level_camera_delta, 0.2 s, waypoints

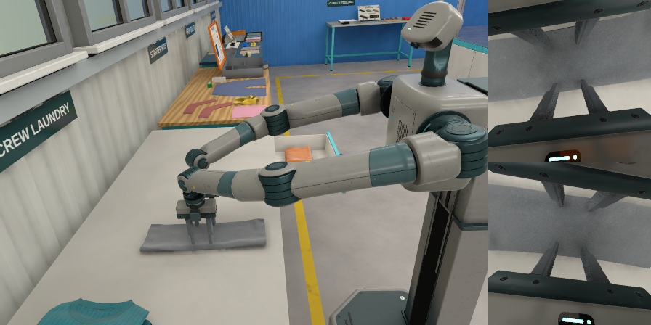R -200 795 1070, -1 100 -7, -100 0 2, 52. L -202 796 970, 1 100 7, 100 0 -2, 52. Base. Camera 1632, -3 46 89, 100 6 0

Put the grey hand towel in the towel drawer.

R500512508500498500500 L502512509500498500500 B500500500
